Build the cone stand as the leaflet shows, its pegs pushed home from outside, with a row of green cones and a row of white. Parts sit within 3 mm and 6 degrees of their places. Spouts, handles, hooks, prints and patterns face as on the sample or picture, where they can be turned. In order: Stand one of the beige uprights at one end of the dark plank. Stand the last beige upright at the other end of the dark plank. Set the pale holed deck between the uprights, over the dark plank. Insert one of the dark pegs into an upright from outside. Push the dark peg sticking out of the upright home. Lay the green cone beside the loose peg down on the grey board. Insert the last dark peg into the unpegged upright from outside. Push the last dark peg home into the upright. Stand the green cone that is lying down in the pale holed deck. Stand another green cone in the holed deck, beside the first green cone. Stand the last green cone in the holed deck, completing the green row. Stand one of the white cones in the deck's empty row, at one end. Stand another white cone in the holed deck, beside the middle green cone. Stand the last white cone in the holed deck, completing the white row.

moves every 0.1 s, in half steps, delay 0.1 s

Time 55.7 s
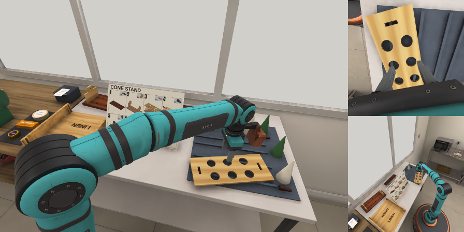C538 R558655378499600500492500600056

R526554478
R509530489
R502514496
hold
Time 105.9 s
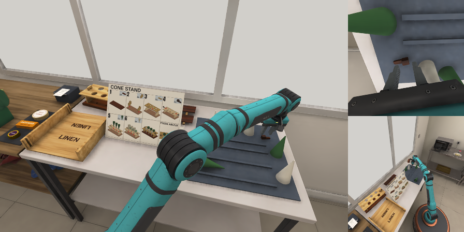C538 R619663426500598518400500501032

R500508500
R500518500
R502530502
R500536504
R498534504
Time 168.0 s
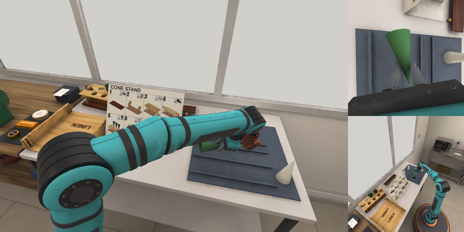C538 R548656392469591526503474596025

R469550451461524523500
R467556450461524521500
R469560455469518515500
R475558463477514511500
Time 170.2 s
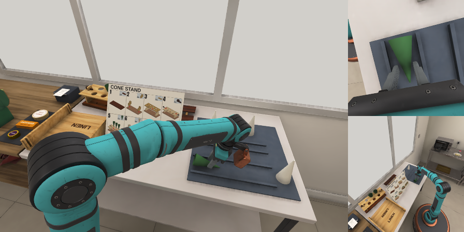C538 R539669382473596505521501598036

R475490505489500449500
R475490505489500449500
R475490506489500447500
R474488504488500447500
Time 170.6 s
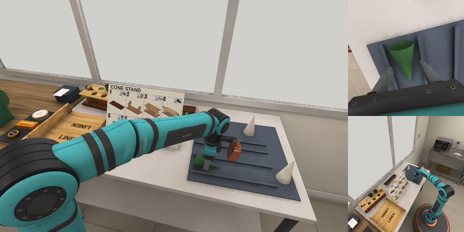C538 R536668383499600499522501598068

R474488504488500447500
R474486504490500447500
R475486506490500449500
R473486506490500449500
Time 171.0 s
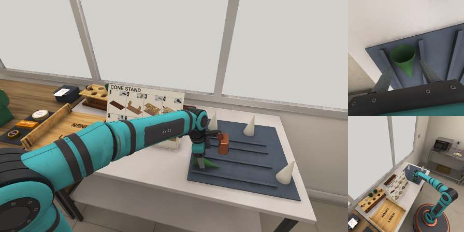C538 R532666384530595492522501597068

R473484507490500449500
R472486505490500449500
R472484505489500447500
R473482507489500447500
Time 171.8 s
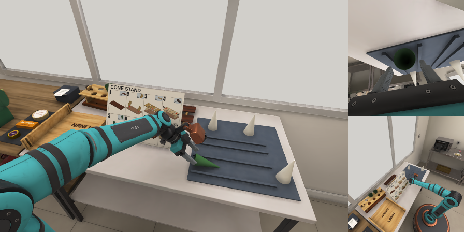C538 R523662386574565482523501597068

R480494503496500478500
R488500501
R494500500498500494500
hold
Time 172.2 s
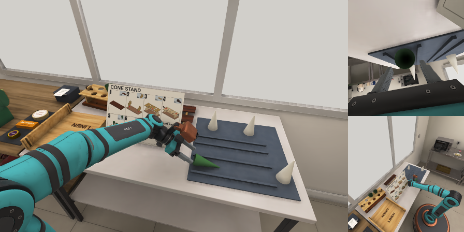C538 R521661387579558481523500597068

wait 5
R499498498
hold
hold
R505508497
R511520495502500499496
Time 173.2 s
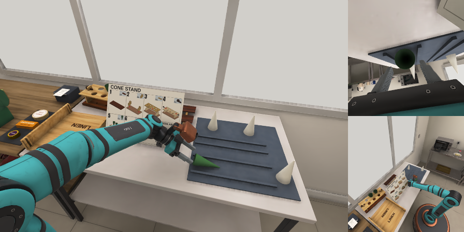C538 R521662387580557481523500597068

R517530493
R519536493500500500496
R517532493500500500496
R514526496500500500496
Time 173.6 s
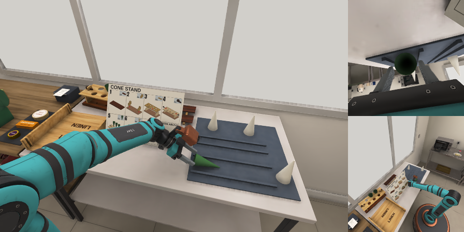C538 R524666386580557481523500597060

R510516497500500500496
R503506497499500498496
R501500498499500498496
hold
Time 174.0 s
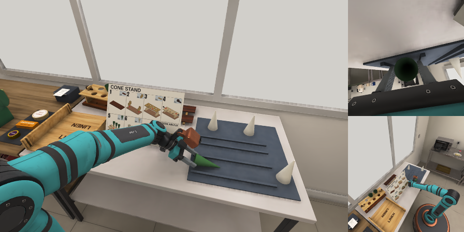C538 R525669386580557481523500597055

R499500498500500500496
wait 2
R499486498
R498468499
R489436507502500501500
R478406518
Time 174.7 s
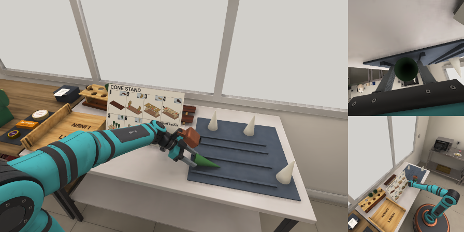C538 R525667386580557481523500597055

R465384530505502505500
R455372541508502506500
R446368547511504511500
R443366549514504513500
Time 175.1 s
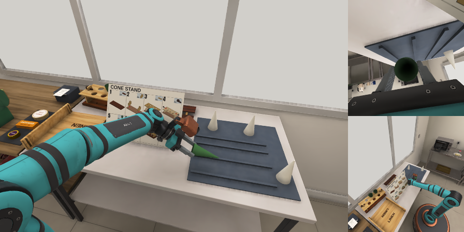C538 R521653390579559482524498597055

R442366551515506517500
R441368550518506518500
R440368551520506519500
R440368552521506521500
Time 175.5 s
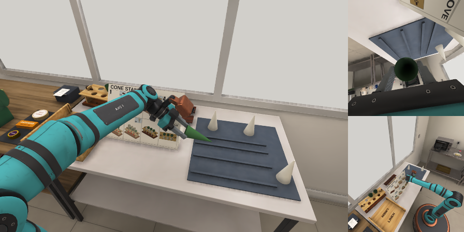C538 R512633398573566484527493596055

R438370555522508522500
R435372557520508523500
R430378562519508523500
R424382566519508523500
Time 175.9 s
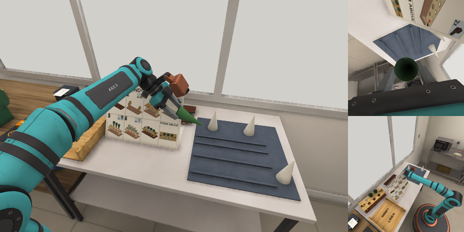C538 R502611407564576490533485593055

R418390572519510523500
R414398577520510522500
R408406582518510523500
R403414587517510523500
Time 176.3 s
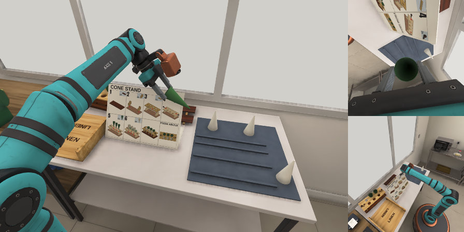C538 R490594418554584495539480590055

R397424592517510523500
R394436597518510522500
R391448599517510525500
R387458602518510524500
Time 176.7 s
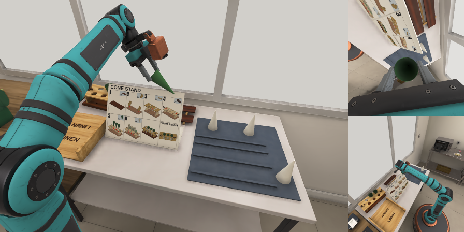C538 R476583431545589500545477586055

R385468605517510525500
R384478607517512525500
R383488607516512525500
R383496606515512526500
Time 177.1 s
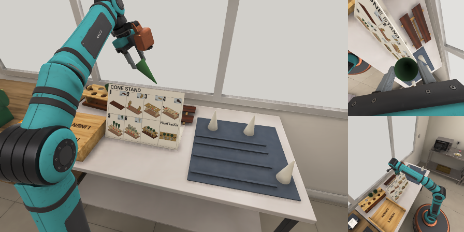C538 R459578447533594506553476581055

R382502607514510527500
R382508606515510527500
R383512607514512525500
R384518608513512526500
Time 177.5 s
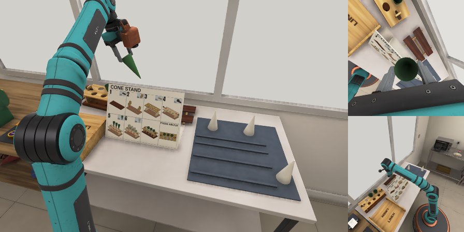C538 R439578465520597512562478576055

R384524608513512525500
R384530607514512528500
R386536604514512528500
R389544604512512527500
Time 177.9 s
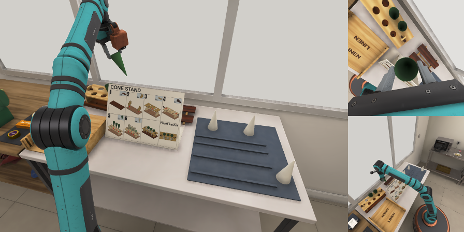C538 R423580480509598517568481571055

R392552602513512527500
R393562600512512528500
R398572596511512526500
R403578591510510528500
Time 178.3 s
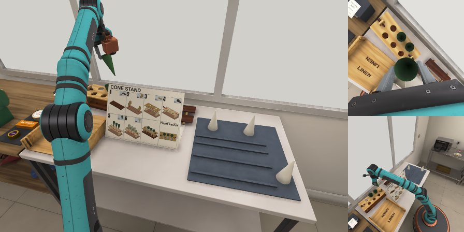C538 R404589498495597524575488565055

R406586585509510526500
R410594584508510525500
R413598582506508521500
R417600580505506517500
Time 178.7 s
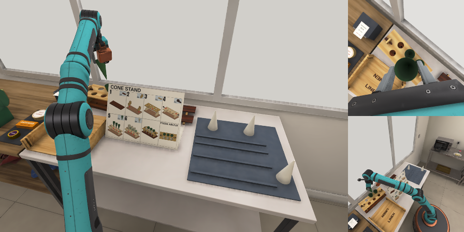C538 R390602511484595528580495560055

R424594573506504512500
R433584562504504508500
R453566543
R472550524
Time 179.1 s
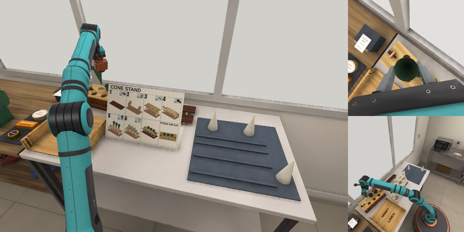C538 R378617522479593531581499558055

R489530509
hold
hold
hold
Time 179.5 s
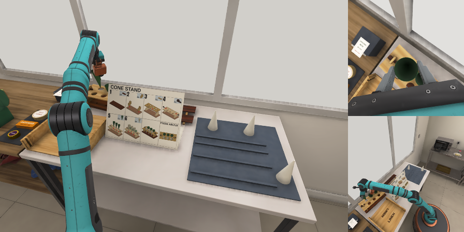C538 R375622525479593531582499558055

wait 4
R504496498
hold
R504494498
hold
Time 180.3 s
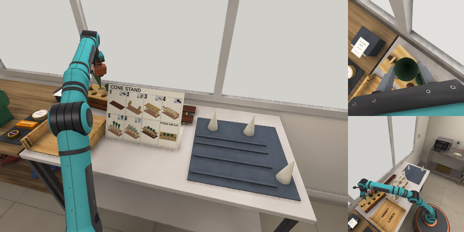C538 R375622525479593531582499558055

hold
hold
hold
R502510497
R502526497502500501500
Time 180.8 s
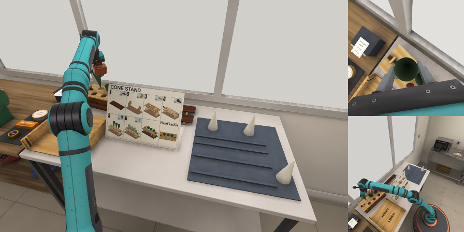C538 R375622525479593531582499558055

R502550497
R501570498503500502500
R500584497
R501588498
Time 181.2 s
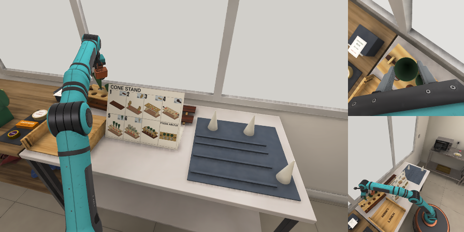C538 R376628525478592532582500558055

R502576497
R502558497
R501540496
R501528496
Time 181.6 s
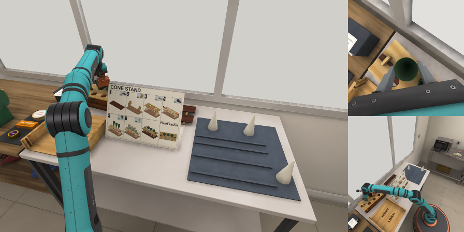C538 R376641525478592532582500558055

hold
R502508497500500500510
R502500497500500500509
R501498498
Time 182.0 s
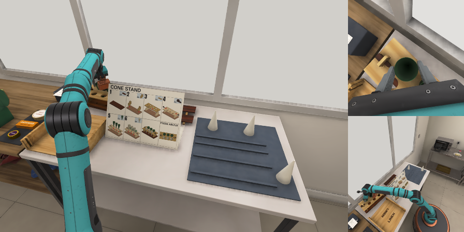C538 R375645525478592532582499558065

hold
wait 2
R502484497
R505468496
R517452493
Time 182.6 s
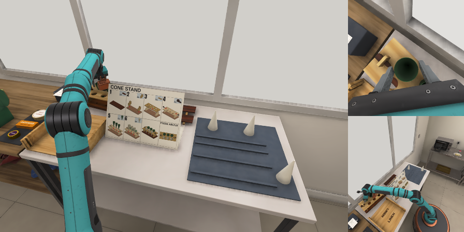C538 R375645525478592532582500558064

R534438490500498500500
R566432481501498496500
R596428473500496493475
R620426469502494487500
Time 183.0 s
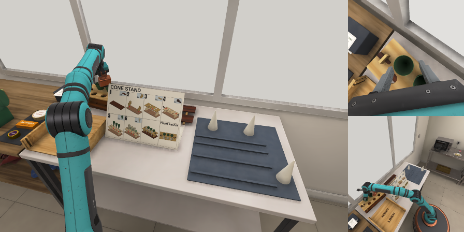C538 R379637524478592532581499558064

R634426467503492482500
R639430465502488477500
R642434463502486471500
R645442460503484467500
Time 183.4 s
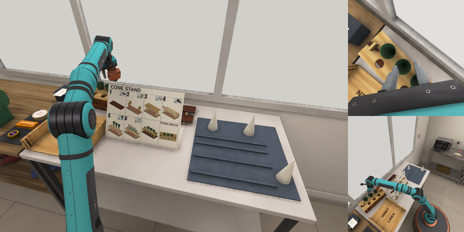C538 R398627520484593533579492561039

R647448459502484463500
R650452456502484462500
R653460456500482462500
R655466456500482463500
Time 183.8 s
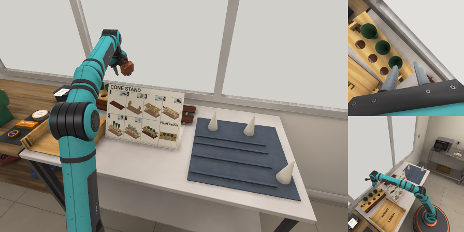C538 R420618514498594533570478568039

R655470454499482462500
R656474452498484462500
R655476451498484460500
R657480451498484461500
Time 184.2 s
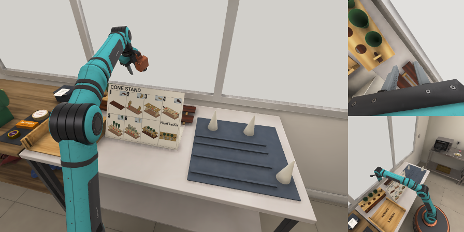C538 R443614507513593533558466574039

R657482451496482461500
R657484451493482461500
R655486451493484462500
R654488452492484461500
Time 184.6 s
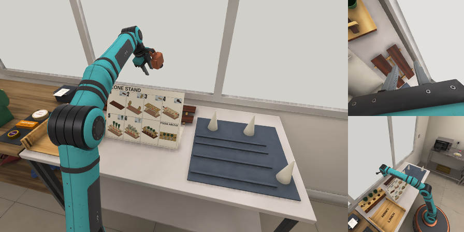C538 R470611499530590533541457580039

R653488449492484461500
R655490449491484460500
R654490449491486461500
R654492449491486461500
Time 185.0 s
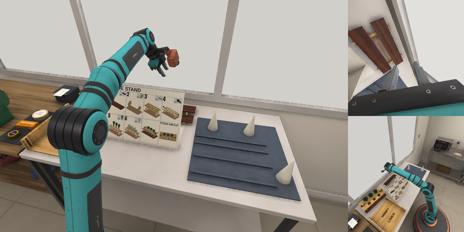C538 R494610492544584533525454585039

R654492448491486461500
R652494449489486462500
R653496448489488461500
R652496448486488462500
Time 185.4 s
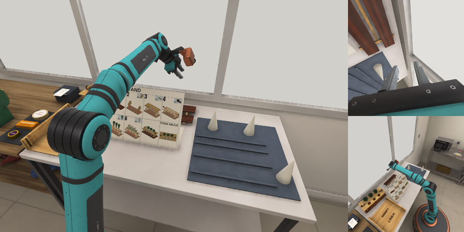C538 R514609486556576533511454588039

R651498446486488461500
R651498446485488461500
R649500446485488462500
R649504443484490462500
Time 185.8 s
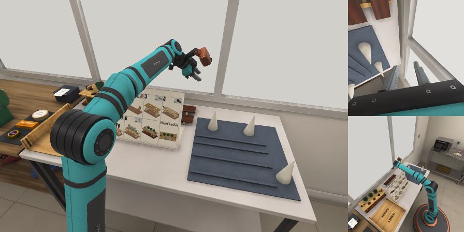C538 R537609478568567531497460592039

R647508442486490461500
R645512439485492461500
R641516436484492462500
R638522434483492461500
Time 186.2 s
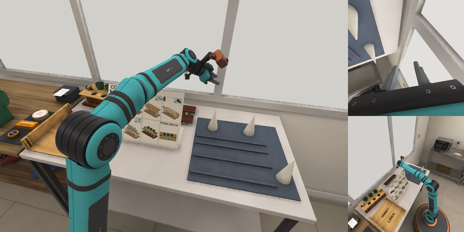C538 R563610468579553530484471594039

R634530432482494463500
R625544427482494462500
R612556420483496464500
R585576418482496468500
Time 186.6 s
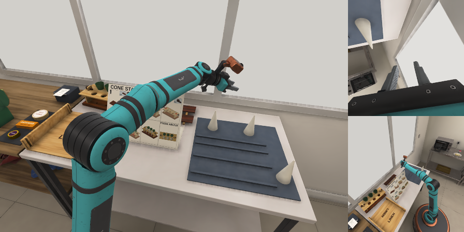C538 R581614459586541529477482596039

R558592415484496472500
R532608415487498476500
R518616418490498481500
R514614427493500486500
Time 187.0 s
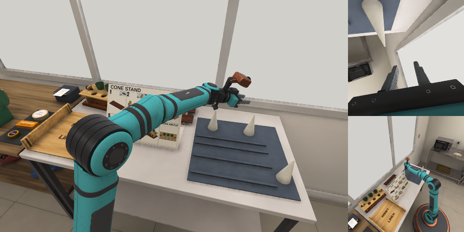C538 R593627447591530528473495596039

R515604442494500490500
R520578462
R521552481
R516526494
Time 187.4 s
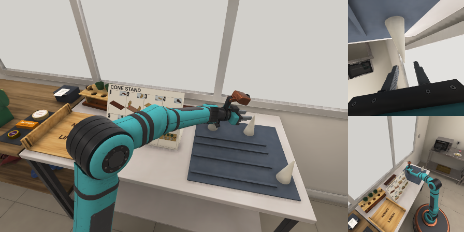C538 R596644437593524527472500596039

hold
hold
hold
hold
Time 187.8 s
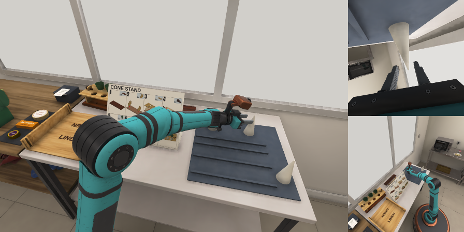C538 R598648436593524527472500596039

hold
R498496500
R496496501
R494496500
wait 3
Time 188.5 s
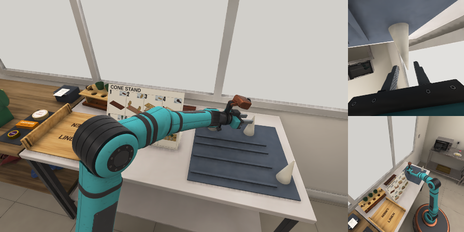C538 R598648436593524527473500596039

hold
R510506502
R521514507500498500496
R532526510
R538530512
R535526509501500498496
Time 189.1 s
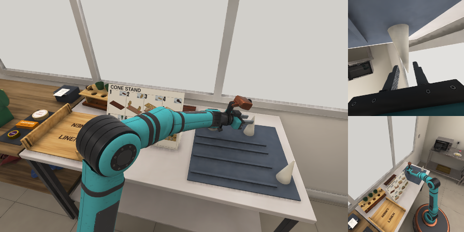C538 R601651438593525527472500596035

R529520508
R517512505500500500496
R508504502500500500500
R500498500500500500496
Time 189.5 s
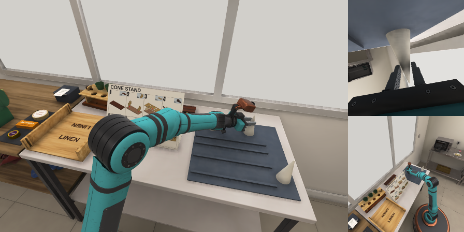C538 R605654439593524527472500596027

hold
R498498499500500500496
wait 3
R499482498
R495468495501500502500
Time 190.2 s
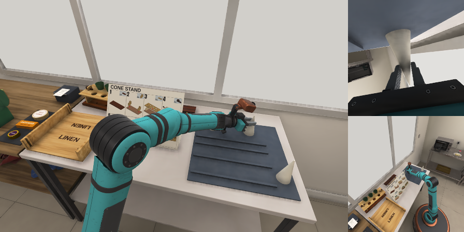C538 R606654439593525527472500596026

R480452480501500513500
R462444463502502523500
R449450450503502536500
R444464446504502542500
